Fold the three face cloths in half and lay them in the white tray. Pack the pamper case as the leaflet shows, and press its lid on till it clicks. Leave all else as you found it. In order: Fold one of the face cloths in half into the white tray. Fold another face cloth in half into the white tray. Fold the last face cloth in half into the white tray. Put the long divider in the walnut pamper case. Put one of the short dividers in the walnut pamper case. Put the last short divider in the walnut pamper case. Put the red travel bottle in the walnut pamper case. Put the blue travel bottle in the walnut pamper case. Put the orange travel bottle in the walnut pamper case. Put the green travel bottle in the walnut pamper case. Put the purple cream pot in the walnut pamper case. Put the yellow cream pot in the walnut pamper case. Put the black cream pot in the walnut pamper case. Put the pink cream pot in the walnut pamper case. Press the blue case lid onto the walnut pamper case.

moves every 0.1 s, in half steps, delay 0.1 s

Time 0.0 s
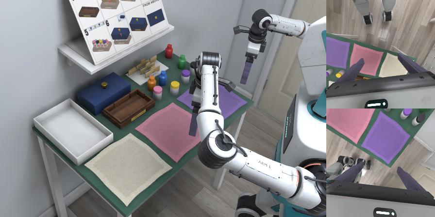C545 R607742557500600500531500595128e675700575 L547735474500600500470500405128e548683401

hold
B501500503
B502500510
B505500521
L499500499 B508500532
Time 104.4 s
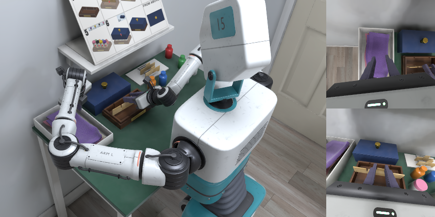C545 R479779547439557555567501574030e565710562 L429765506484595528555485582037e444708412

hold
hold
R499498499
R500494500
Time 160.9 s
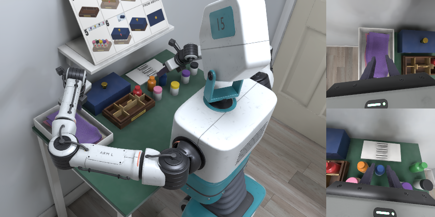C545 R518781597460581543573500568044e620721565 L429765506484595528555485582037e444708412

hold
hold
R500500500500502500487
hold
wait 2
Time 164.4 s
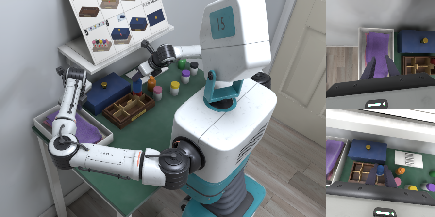C545 R484758555457581540568500573024e575722564 L429765506484595528555485582037e444708412

R477528496499498501500
R492532500
R499526501
R500518500
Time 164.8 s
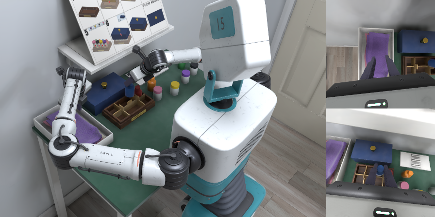C545 R480764554457581539568500574024e573724563 L429765506484595528555485582037e444708412

R500512500
R500512500
R500514500
R500514500
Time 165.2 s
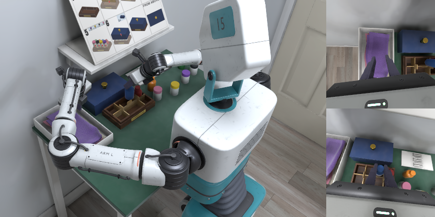C545 R479768554457581539567501574024e574726563 L429765506484595528555485582037e444708412

R500508500
hold
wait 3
R500502500
R500504500
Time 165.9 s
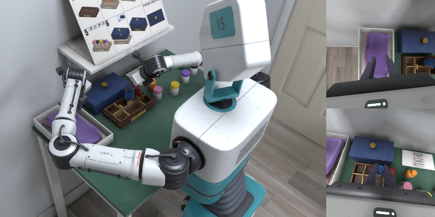C545 R479769554457581539568501574024e574727563 L429765506484595528555485582037e444708412

R501508501
R500510500
R500510500
R500510500
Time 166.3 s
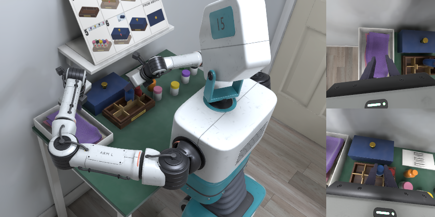C545 R480771554457581539568501574024e575727562 L429765506484595528555485582037e444708412

R500508500
R501504499
R501502499
hold
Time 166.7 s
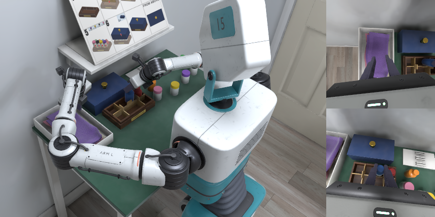C545 R480772554457581539568501574024e575728562 L429765506484595528555485582037e444708412

hold
hold
R500504500
R500508500
R500514500
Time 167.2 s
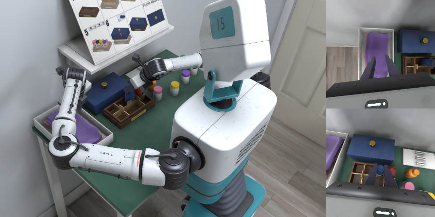C545 R480774554457581539568500574024e575728562 L429765506484595528555485582037e444708412

R500516500
R500516500
R500512500
R500510500
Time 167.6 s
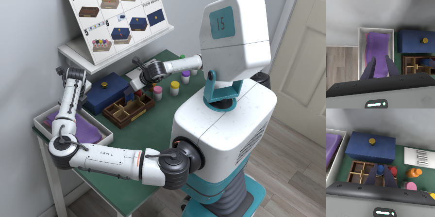C545 R480777554457581539568501574024e576730562 L429765506484595528555485582037e444708412

R500508500
hold
hold
R499502499501500499510
R499502499501500499504
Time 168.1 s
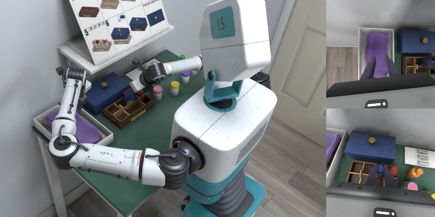C545 R480778554457581539568500574024e575730562 L429765506484595528555485582037e444708412

R500500500500500500512
hold
hold
hold
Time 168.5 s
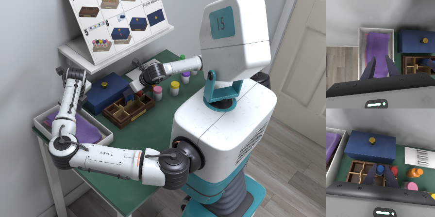C545 R480778554457581540568500574036e575730562 L429765506484595528555485582037e444708412

hold
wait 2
R506482495
R513464491500500500503
R514460492
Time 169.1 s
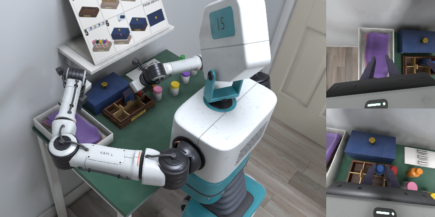C545 R480775553457581540567500574036e576729562 L429765506484595528555485582037e444708412

R517468501500502500505
R529478522
R542486542500502500500
R553492554500502500500
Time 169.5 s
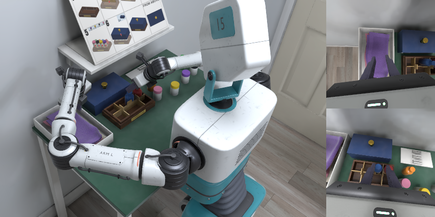C545 R486769556457581540568500573041e582726565 L429765506484595528555485582037e444708412

R556496560500502500500
R555500561
R552504561500504500503
R550510562
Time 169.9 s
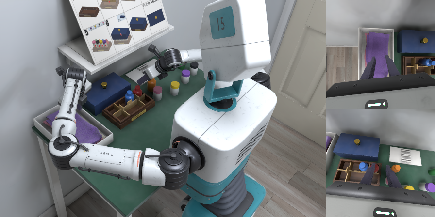C545 R497768568457581541569500572041e595723567 L429765506484595528555485582037e444708412

R545512562500502500500
R532518555499502499500
R517524542499504499500
R499534528
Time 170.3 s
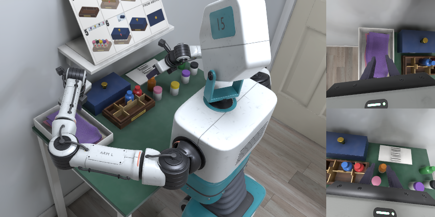C545 R507772582459581541571500571044e609721567 L429765506484595528555485582037e444708412

R490544518
R488540511
R490526510
R496514504
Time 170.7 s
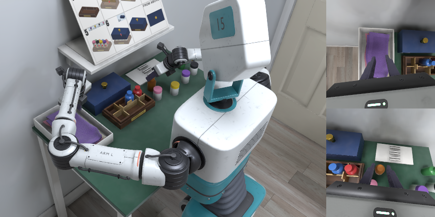C545 R505780586459581541571500570044e607724566 L429765506484595528555485582037e444708412

hold
R500500500
hold
hold
R500500500500500500488
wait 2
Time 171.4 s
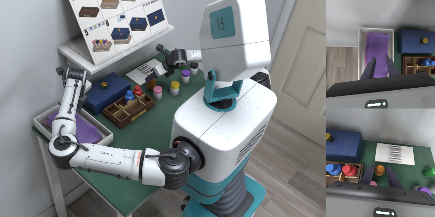C545 R504781586459581542571500570044e607725566 L429765506484595528555485582037e444708412

hold
R500500500501500501487
hold
hold
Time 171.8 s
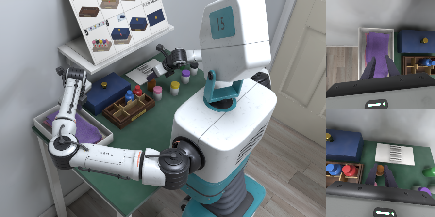C545 R504781586458581542571500570024e607725566 L429765506484595528555485582037e444708412

hold
R500502500499500499493
hold
hold
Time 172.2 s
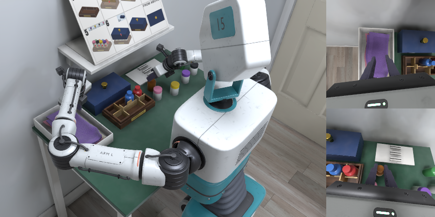C545 R504781586459581542571500570024e607725566 L429765506484595528555485582037e444708412

R500484500
R500464500
R499442499
R500432494
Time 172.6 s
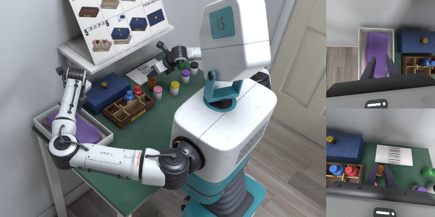C545 R504774586459581542571500570024e607722567 L429765506484595528555485582037e444708412

R502430484
R502436473
R496452457
R485466446500498500500
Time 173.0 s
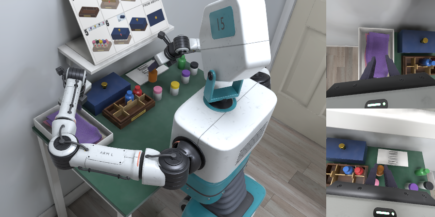C545 R504760580459581542571500570024e604718568 L429765506484595528555485582037e444708412

R475478436500496500500
R468486434
R461492438500498500500
R455496443500496500500
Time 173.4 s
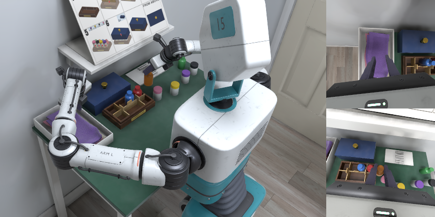C545 R499757567458581541570500571024e597718568 L429765506484595528555485582037e444708412

R454498445500496500500
R452498443
R451498445500496500500
R449500449
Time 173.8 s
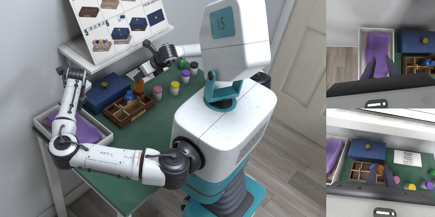C545 R487756553457581540568500573024e578719565 L429765506484595528555485582037e444708412

R442506456
R435510462
R446516477
R465522492
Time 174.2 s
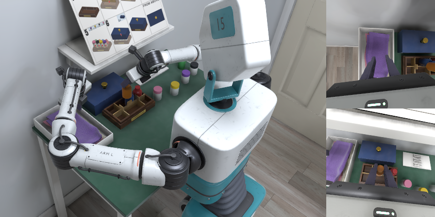C545 R474759545457581540568499574024e564720560 L428765506484595528555485582037e444708412

R483530499
R493532501
R497524500
R500516500e503516497
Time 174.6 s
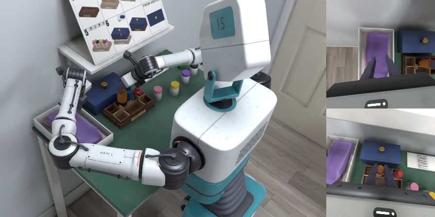C545 R472765545457581540568500574024e563723559 L429765506484595528555485582037e444708412

R501514501
R500514500
R500514500
R501512499
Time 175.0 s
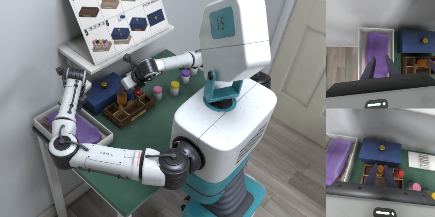C545 R472768545457581539568500574024e563725558 L429765506484595528555485582037e444708412

R501508501
hold
R500500500
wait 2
R500502500
R500504500
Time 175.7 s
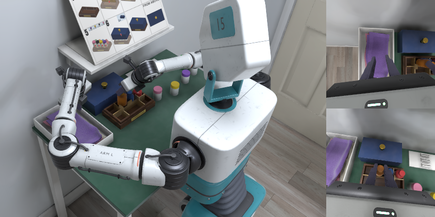C545 R472769545457581539568500574024e564726558 L429765506484595528555485582037e444708412

R500508500
R500510500
R500512500
R500510500
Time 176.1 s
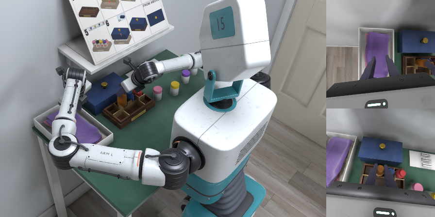C545 R472771545457581539568500574024e564726558 L429765506484595528555485582037e444708412

R501506501
R501504501
hold
hold
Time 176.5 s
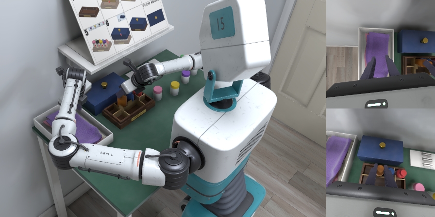C545 R472773546457581539568500574024e564727558 L429765506484595528555485582037e444708412

hold
R500504500
R500508500
R500512500
R500516500
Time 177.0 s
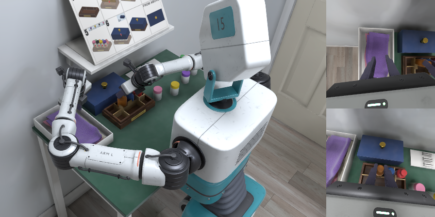C545 R472774546457581540568500574024e565728558 L429765506484595528555485582037e444708412

R500518500
R500514500
R500510500
R500508500
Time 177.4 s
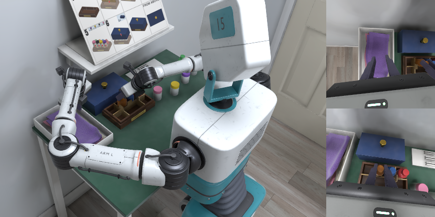C545 R472777546457581539568500574024e565729558 L429765506484595528555485582037e444708412

hold
hold
R500502500500500500510
R500502500500500500504
R500502500500500500512
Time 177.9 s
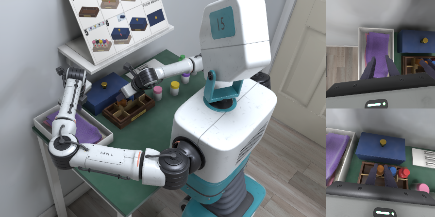C545 R472778546457581540568500574024e565730558 L429765506484595528555485582037e444708412

hold
hold
hold
hold
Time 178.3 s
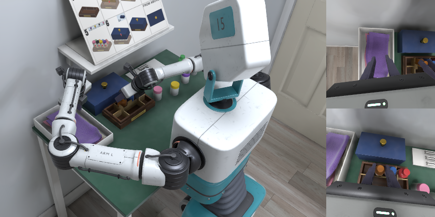C545 R472778546457581540568500574036e565730558 L429765506484595528555485582037e444708412

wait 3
R506480495
R510462490500500500503
R519458491
R527466494500502500505
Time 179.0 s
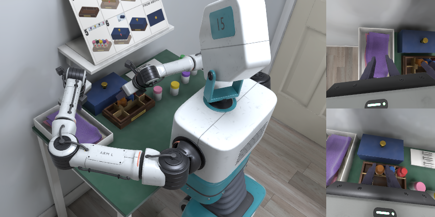C545 R474772544456581540568500574036e565727559 L429765506484595528555485582037e444708412

R542474510
R557480529500502500500
R565486543499504499500
R568492552499504499503
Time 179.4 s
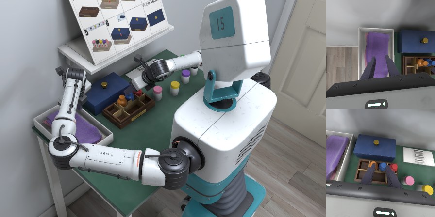C545 R484767548457581540569501573041e572725562 L429765506484595528555485582037e444708412

R561498553
R552500553501504499500e566498512
R549500553501506499500
R548502554
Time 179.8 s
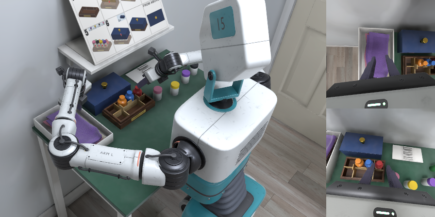C545 R498767561459581542571500570044e592723567 L429765506484595528555485582037e444708412

R548502554500504500500
R548502554500506500500
R548502554
R548504554500504500500
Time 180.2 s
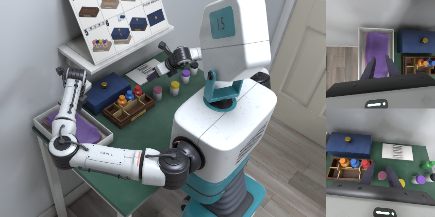C545 R509767573460581543573500568044e607720567 L429765506484595528555485582037e444708412

R548504554500506500500
R548502554
R546504552500504500500
R546504555500504500500
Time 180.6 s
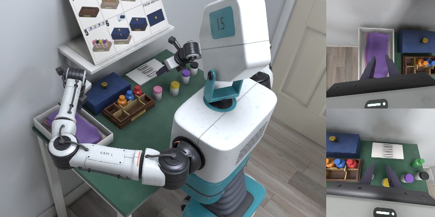C545 R519768585461581544575500566044e620717565 L429765506484595528555485582037e444708412

R546504555500504500500
R548504554500504500500
R546504552500506500500
R543504555
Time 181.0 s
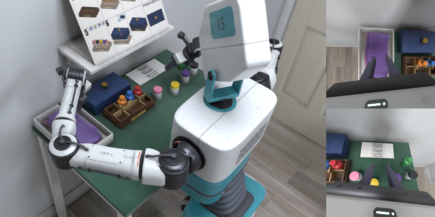C545 R530769597463581545578500563044e630713562 L429765506484595528555485582037e444708412

R545504559501504499500
R546504567501504499500
R543504572500504500500
R540504575500504500500
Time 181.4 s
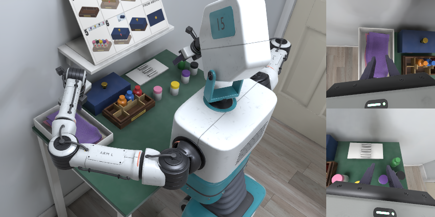C545 R539770612464581547579500561044e636710559 L429765506484595528555485582037e444708412

R534506575500504500500
R526508569500504500500
R515512557
R506516547500504500500
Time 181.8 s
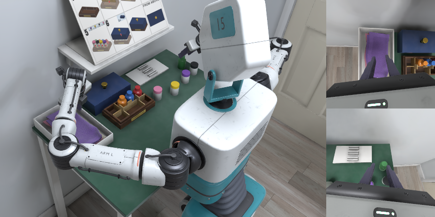C545 R545772627465581547581500559044e635711560 L429765506484595528555485582037e444708412

R496530534
R488542522
R490540515
R493528510
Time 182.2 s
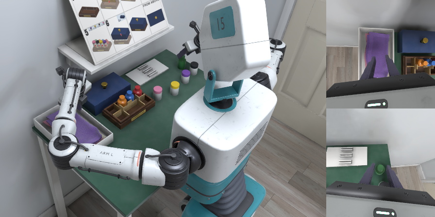C545 R544779633466581547581500558044e630715562 L429765506484595528555485582037e444708412

R496514504
hold
hold
R500500500
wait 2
R500500500500500500488
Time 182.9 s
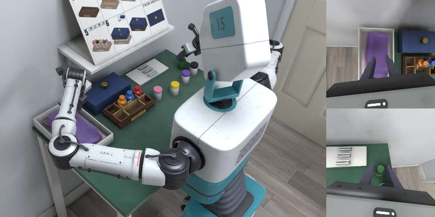C545 R543781634466581548581500558044e629715562 L429765506484595528555485582037e444708412

hold
hold
hold
R500498500500500500487
hold
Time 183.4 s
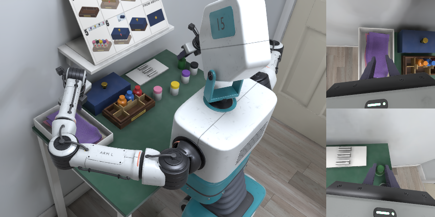C545 R543781634466581548582500558025e629715562 L429765506484595528555485582037e444708412

hold
hold
R500500500500500500492
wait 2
R500480500
R499456499500498500504
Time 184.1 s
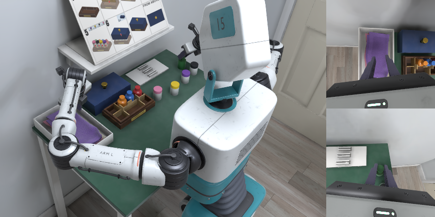C545 R543780634466581548582500558024e629715562 L429765506484595528555485582037e444708412

R497434491
R496426481500498500500
R493434463500494500500
R488450446500494500500
